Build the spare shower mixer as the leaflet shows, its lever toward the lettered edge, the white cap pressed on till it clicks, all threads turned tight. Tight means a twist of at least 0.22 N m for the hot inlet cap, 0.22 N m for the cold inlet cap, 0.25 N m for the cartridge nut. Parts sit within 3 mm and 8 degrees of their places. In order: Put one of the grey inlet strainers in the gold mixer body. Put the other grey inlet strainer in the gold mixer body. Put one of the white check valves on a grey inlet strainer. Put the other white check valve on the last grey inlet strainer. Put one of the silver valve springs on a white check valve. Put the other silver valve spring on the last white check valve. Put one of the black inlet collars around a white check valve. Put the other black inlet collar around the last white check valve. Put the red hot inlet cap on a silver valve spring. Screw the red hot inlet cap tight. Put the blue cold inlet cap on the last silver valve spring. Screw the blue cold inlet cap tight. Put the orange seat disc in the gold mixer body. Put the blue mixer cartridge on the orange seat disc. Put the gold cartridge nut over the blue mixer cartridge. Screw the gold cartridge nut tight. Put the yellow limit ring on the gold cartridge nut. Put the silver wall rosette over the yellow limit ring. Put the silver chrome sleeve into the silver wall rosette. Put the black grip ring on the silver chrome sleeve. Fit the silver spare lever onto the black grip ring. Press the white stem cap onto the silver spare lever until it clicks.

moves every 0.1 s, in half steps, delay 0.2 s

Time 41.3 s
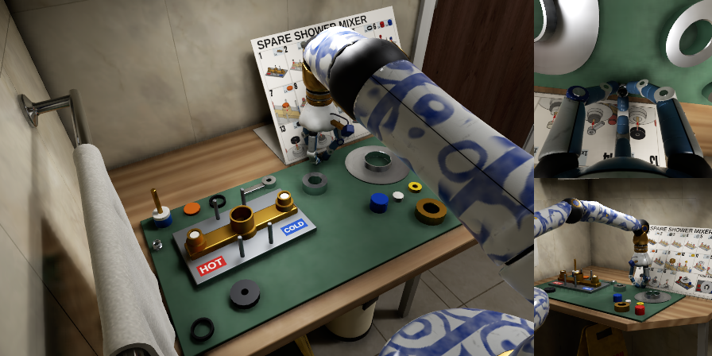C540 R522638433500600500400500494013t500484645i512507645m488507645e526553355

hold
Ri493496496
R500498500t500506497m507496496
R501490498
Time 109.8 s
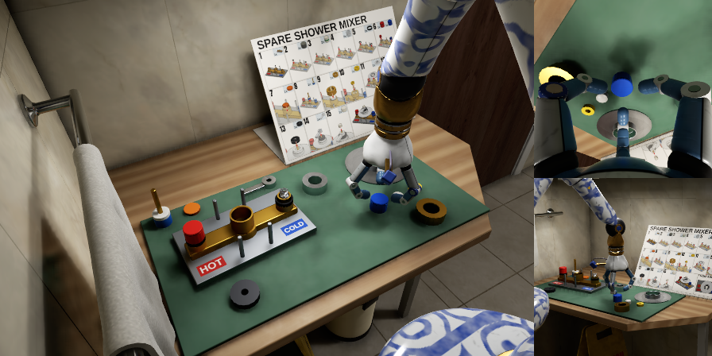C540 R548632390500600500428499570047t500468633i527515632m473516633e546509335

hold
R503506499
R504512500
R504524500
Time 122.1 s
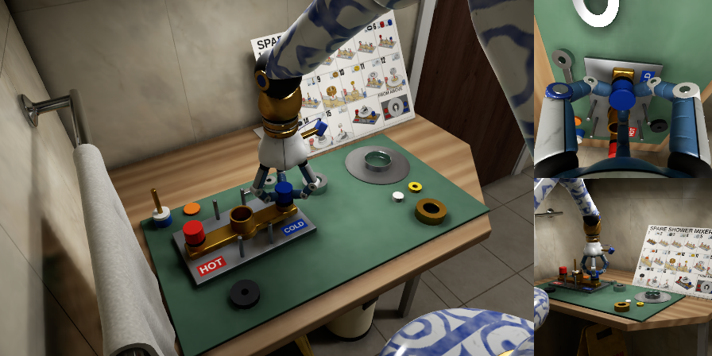C540 R500626387500600500503500400030t500476632i520511632m481511632e541513338

R500498500499610502500t500506497i491495495e468496478
R501498498500612500500
R501500498500612500500
R501500498500610500500
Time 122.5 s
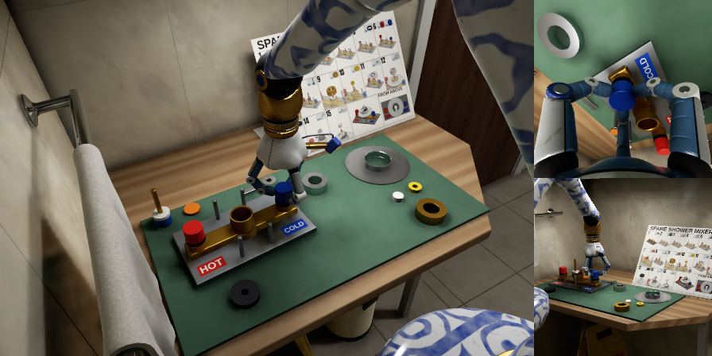C540 R500626387500600500437500422029t500477631i519511631m481511631e536512335

R501500498500610500500
R501500498499612502500
R501500498499612502500
R499500497499612502500
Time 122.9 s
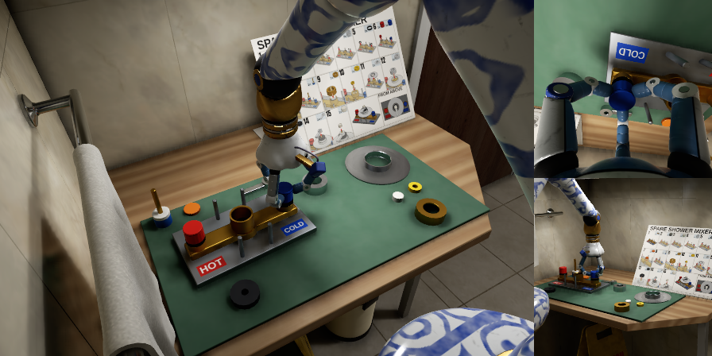C540 R500626387500600501400500494029t500476631i519511631m481511632e529512331

R500500496500612500500
R500500496500612500500e466508479
R500500496499610502500
R500500496499612502500
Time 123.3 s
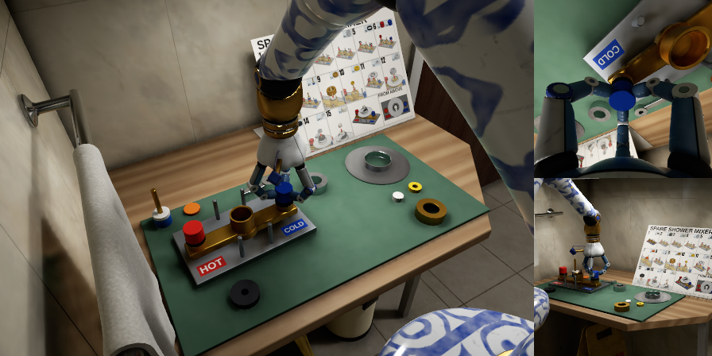C540 R500626387500600501429500571029t500477631i519511631m481511632e524513327

R500500496499612502500
R498500495500610500500
R498500495500612500500e464516478
R498502495499612502500
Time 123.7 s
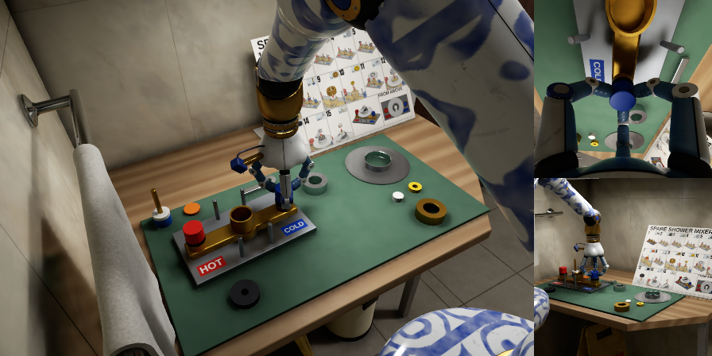C540 R500626387500600500505500600029t500477631i519511632m481512632e518515323

R498502495499612502500
R498502495500610500500
R498502495500610500500i490495494
R498502495500610500500
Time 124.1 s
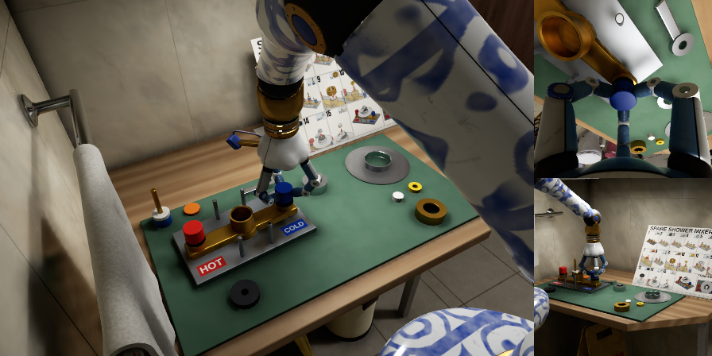C540 R500626387500600500571500571029t500477631i520512632m481512632e511519320

R497502496498600499500e468526483
R497502496498584499500t500504498i492497496m506495496
R498502495500554500500t500501499i497499499m502498499
R498502495500518500500t500499500i501500500m499500500
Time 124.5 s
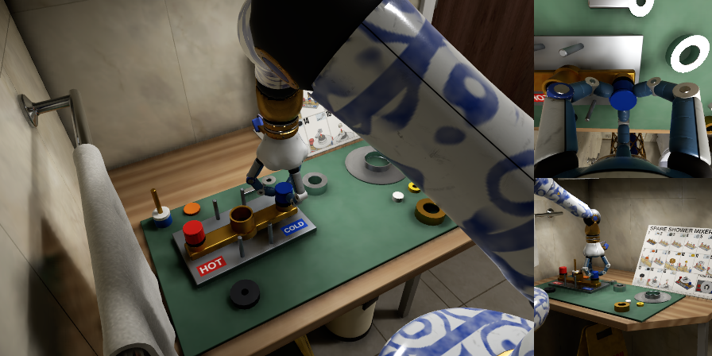C540 R500626387500600500599500488029t500477631i520512632m482512631e505523316

R497502496500472500500t500499500m499501500
R499502497500434500500t500498500i501501500m498501500
R501502498500406500500t500497500i501500500m497501500
R500500500500392500500t500495500i503501500m495502500
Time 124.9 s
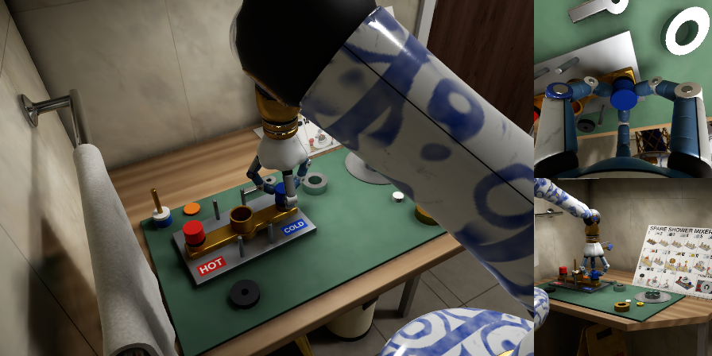C540 R500626387500600500595500468031t500476631i522512632m481512632e504524315

R498498499501386498500t500496501i504501500m495502501
R500498500501386498500e523484513
R500500500500388500500i501500500
R502500501500390500500
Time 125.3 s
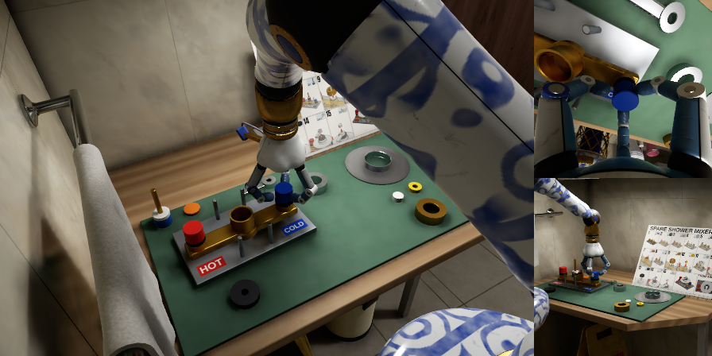C540 R500626387500600501589500547040t500472631i524514632m477514632e510519319

R502498501500390500500m499500500
R500498500500388500500
R500500500501388498500
R502498501501390498500
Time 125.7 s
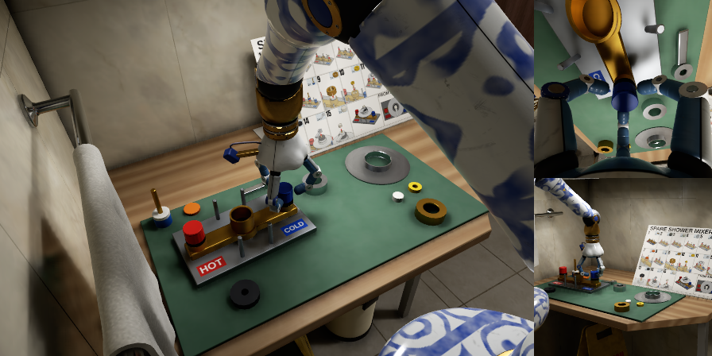C540 R500626387500600501525499597042t500471632i526515632m475515632e516516322

R500498500498388499500
R499498502498388499500e525496517
R499500502501390498500
R500500500500388500500
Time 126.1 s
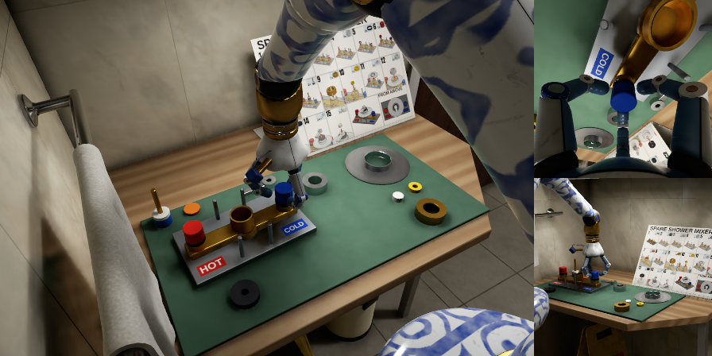C540 R500626386500600501454500589043t500471632i526514632m475515632e522513326

R503500499500388500500
R502500501500388500500
R500498500501390498500
R500498500501390498500
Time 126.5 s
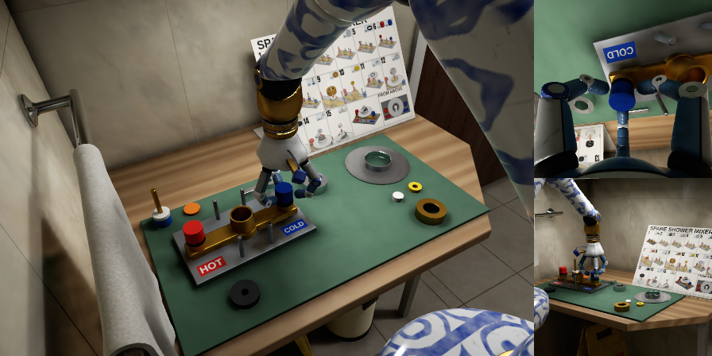C540 R500626387500600500401500514043t500471632i526514632m475515632e528513330

R500500500500388500500
R500500500500388500500e524500516
R502500501501388498500
R501500498501392498500t500503500i498499500m502499500
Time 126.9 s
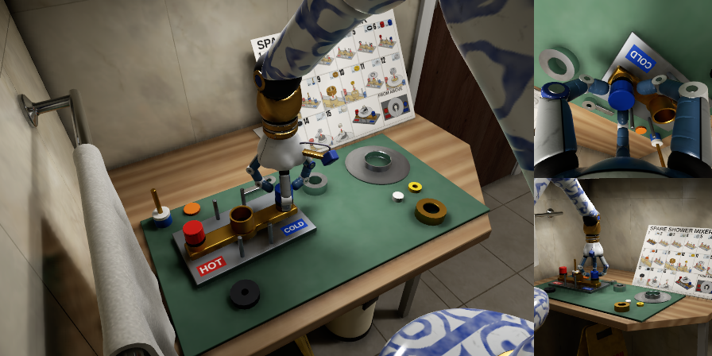C540 R500626387500600500423500436043t500471632i526514632m475515632e535512334

R500500500500404500500t500506500i496498500m504498500
R500498500500424500500i496498500
R500498500500456500500i496498500m504498500
Rt500498500i496498500m504497500
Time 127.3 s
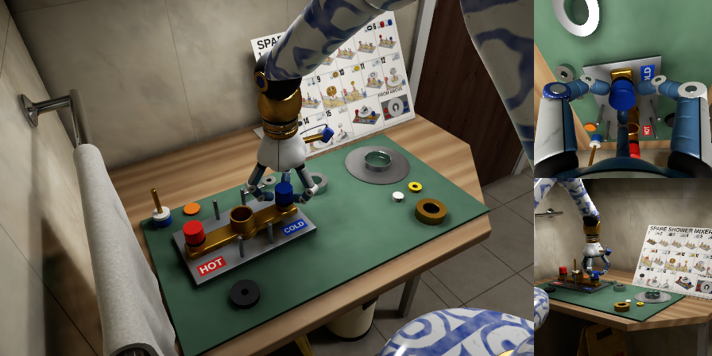C540 R500626387500600500492500400039t500473632i524514632m476514632e540513337

Ri496498500m504497500
R500500500t500500499i498499499m502499499
R500500500500504500500t500505498i494497497m505497497
R500500500500528500500t500508497i490495494m509495494
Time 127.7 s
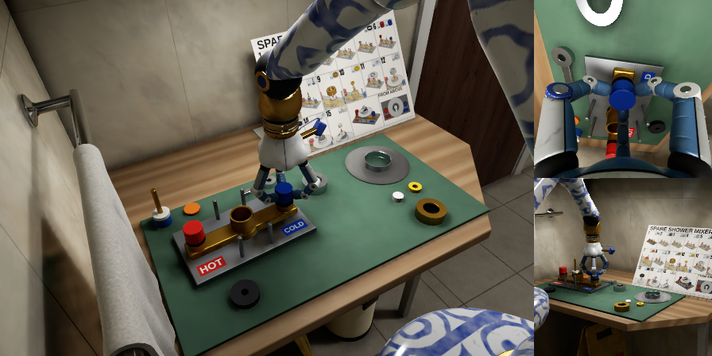C540 R500626387500600500511500401033t500474633i521512633m480511633e541513338

R500500500500556500500t500508496i490494493m510494493
R500500500500582500500m509495494
R500500500499602502500t500506497
R500498500499610502500i491495495
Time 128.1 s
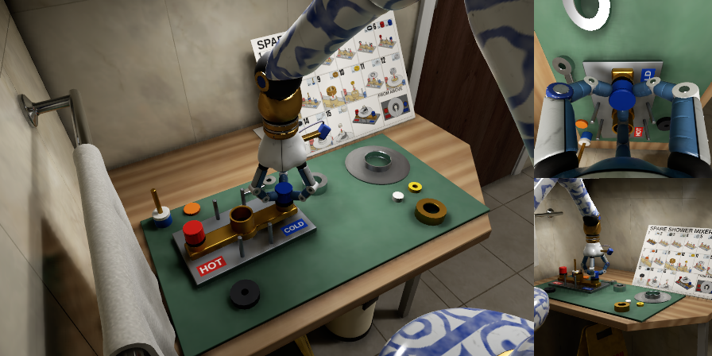C540 R500626387500600500497500400030t500476632i520511632m481511632e540513337

R500498500500612500500e466498479
R501500498500612500500i491496495
R501500498499612502500
R501500498499612502500
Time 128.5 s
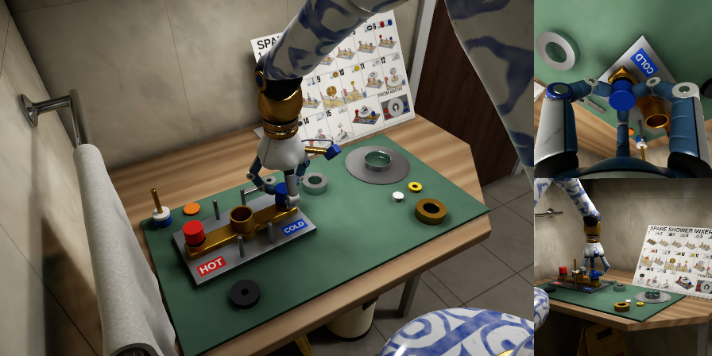C540 R500627387500600500423500437029t500476632i519511632m481511632e534512334

R501500498500612500500
R499500497500612500500
R499500497499612502500e467506480
R500500496499612502500
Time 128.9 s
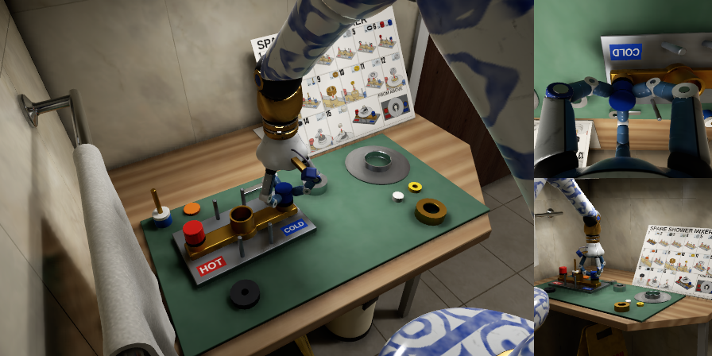C540 R500627387500600501401500516029t500476631i519511632m480511632e528512330

R500500496499612502500
R500500496500610500500
R500500496500610500500
R500500496499612502500
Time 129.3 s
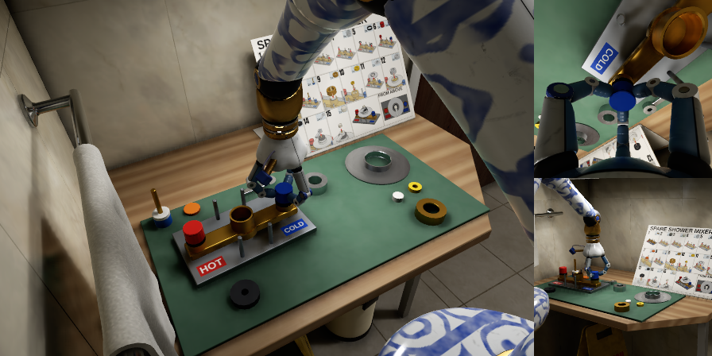C540 R500627387500600500446499584029t500477631i519512632m480512632e522514326

R500500496499612502500
R500500496500610500500e466518479
R498500495500612500500
R498500495500612500500
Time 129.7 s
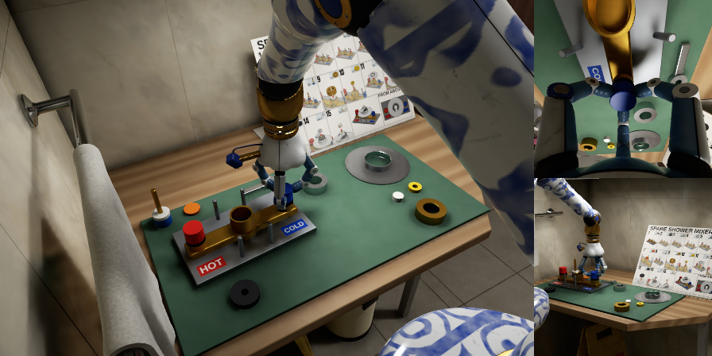C540 R500627387500600500526500597029t500477631i519512632m481512632e516516323

R498502495499612502500
R498502495500612500500i490494494m509494494
R498502495500610500500
R498502495500600500500m509494495e470524483
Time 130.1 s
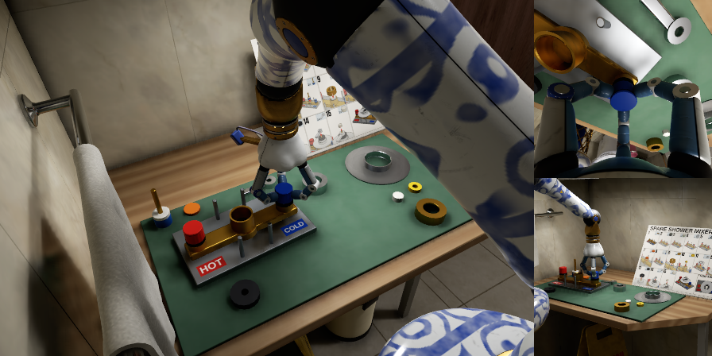C540 R500627387500600501589500546029t500478631i520512632m481512631e510520319

R498502495498584499500t500503498i492496495m507495496
R497500496498554499500t500501499i497499499m502498499
R499502497500518500500t500499500i500501500m499500500
R499502497500472500500t500499500i500501500m498501500
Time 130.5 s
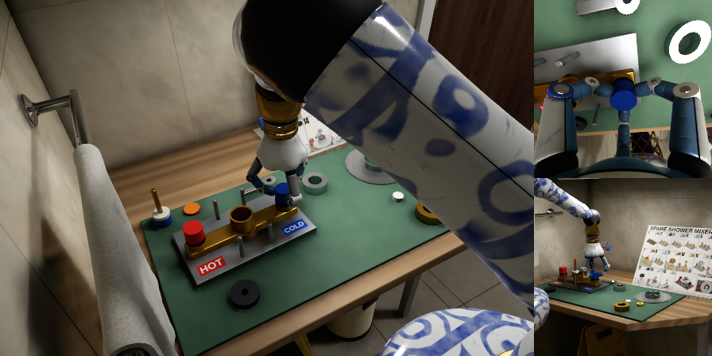C540 R500627387500600501598500480029t500477631i520512632m482512631e504524315

R499500497500432500500t500498500i501501500m498501500
R499500497500406500500t500498500i501501500m497501500
R501500498500392500500t500496500i503501500m496502500e523482513
R500500500501388498500i503500499
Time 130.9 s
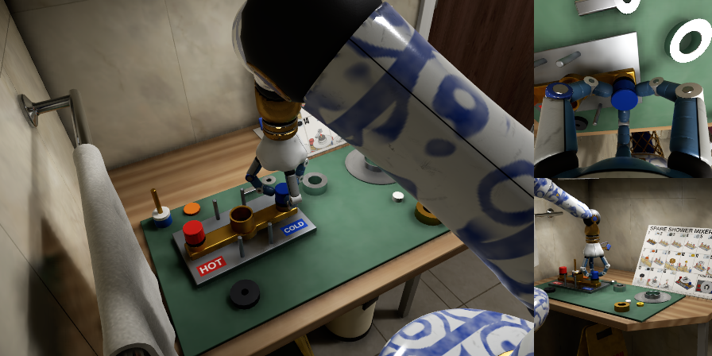C540 R500626387500600500598500479033t500476631i522514632m481513632e505523316

R500500500501388498500
R502498501500388500500t500498501i501500500
R502498501500388500500m498500501
R500500500500388500500
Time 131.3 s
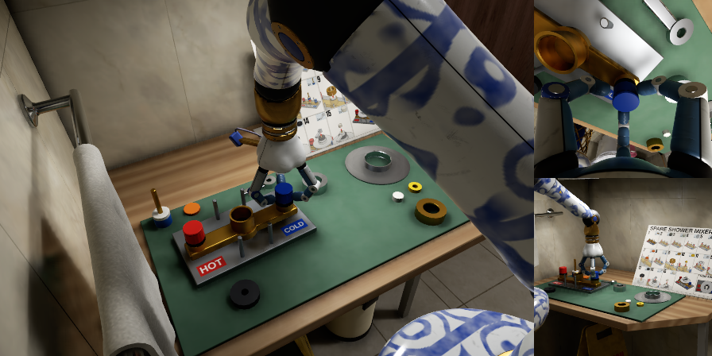C540 R500627386500600501577499564040t500472631i525515632m477515632e510519319

R500500500500390500500
R500498500501390498500
R502498501501388498500
R502500501499388497500e523494518
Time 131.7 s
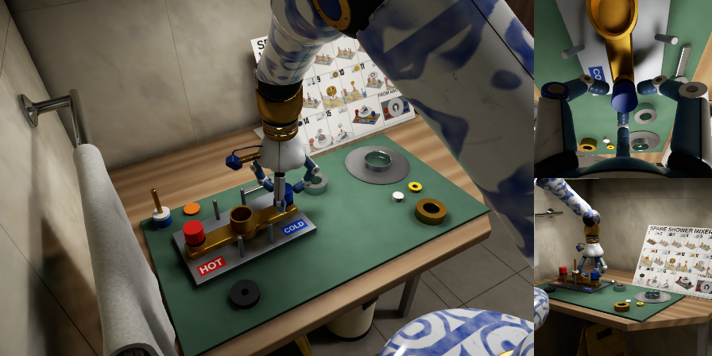C540 R500627386500600500504500600042t500471632i525515632m475515632e517516323

R499498502498390499500
R500498500500390500500
R502500501500388500500
R500500500500388500500
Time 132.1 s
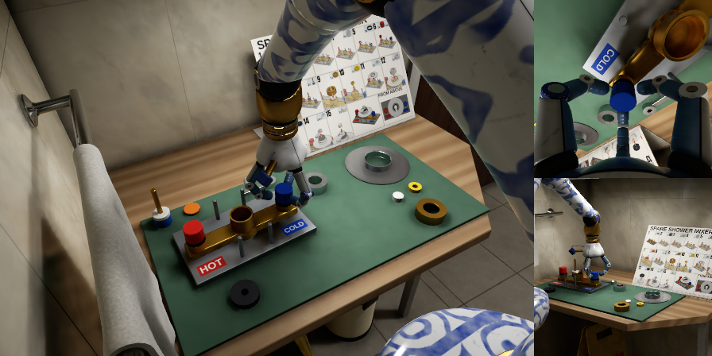C540 R500627387500600500428500570042t500471632i525515632m475515632e523514327

R500498500501390498500
R500498500501390498500
R500500500500388500500
R502500501500388500500e524500516
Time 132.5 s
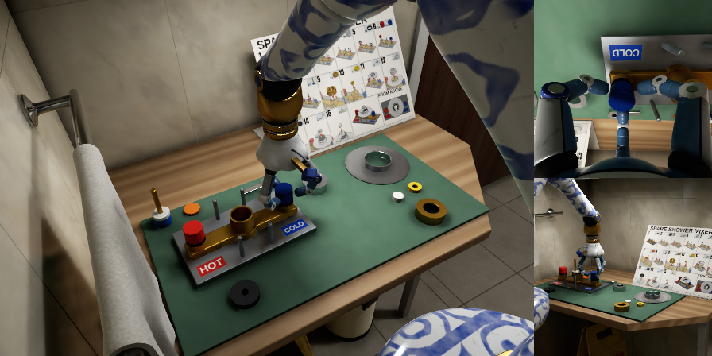C540 R500627387500600500400500494042t500471632i525515632m475515632e530512331

R502500501501388498500
R500500500501390498500
R500500500500392500500t500503500i498499500m502499500
R500498500500404500500t500506500i496498500m504497500
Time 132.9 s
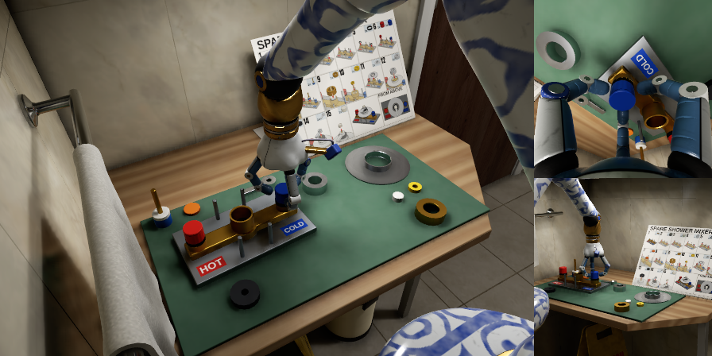C540 R500627387500600501438501421042t500471632i525515632m475515632e535512334

R500498500500424500500
R500500500500456500500i496498500m504497500
R501500498500484500500t500498500i496497500m504498500
R501500498i496497500m501500500
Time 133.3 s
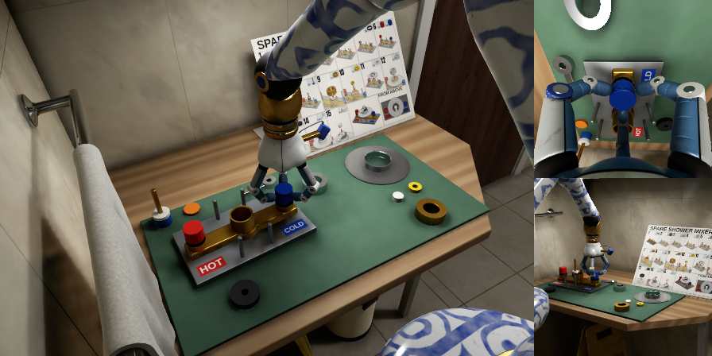C540 R500627387500600500504500400035t500475632i523513632m478513632e541513338

Rt500501499i498499499m503499499
R500500500500506500500t500505498i494497496m506497496
R500500500500528500500m507496496
R500500500500554500500m506497496
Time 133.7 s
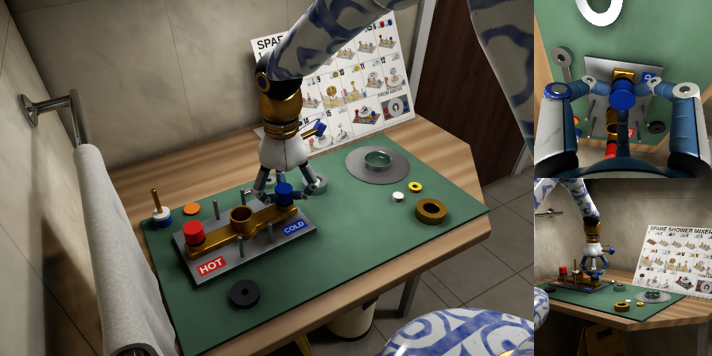C540 R500627387500600500512500401033t500474632i520512633m479511633e541513338

R500500500500582500500t500504498i493497496m507496496
R500500500499602502500t500505498i492496496m508495496
R500498500499612502500t500506497i491496495m509494495
R500498500500612500500t500507497i490495495m510493494e466498479
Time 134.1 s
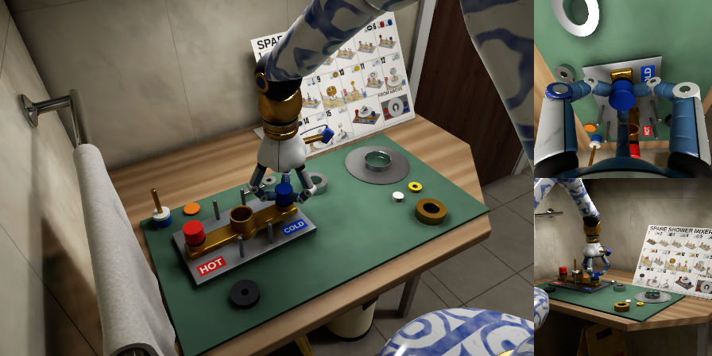C540 R500627387500600500474500403030t500476632i520511632m481512632e539513337

R500500500500612500500t500508496i489495494m511493493
R501500498499612502500
R501500498499612502500
R501500498500612500500
